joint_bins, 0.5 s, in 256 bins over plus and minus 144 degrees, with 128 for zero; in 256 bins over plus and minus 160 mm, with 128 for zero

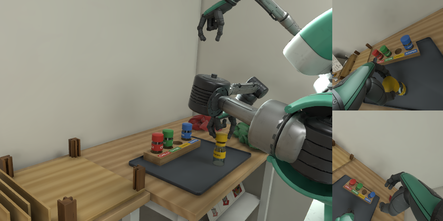R joints 149 34 -94 72 -80 97 -143, 514 -170 488, 0 -1 -100, 100 1 0, 45, tips 16 17 124, 24 77 125, 7 77 125, -10 40 66, -21 39 60. L joints 108 -10 -91 87 68 -106 118, 421 -159 127, 0 0 -100, -91 -42 1, 38, tips 15 -19 124, 24 -72 126, 6 -72 125, -10 -42 57, -22 -41 51. Torso joints 228. Base. Camera 6 745 449, 59 -77 -24, -79 -62 5

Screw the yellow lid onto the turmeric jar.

128 128 128 128 128 128 128 119 128 128 128 128 128 128 128 128 128 128 128 128 128 128 128 127 128 127 128 127 129 129 62 128 128 128 128 128 128 128 128 128 128 128 128 128 128 128 128 128 128 128
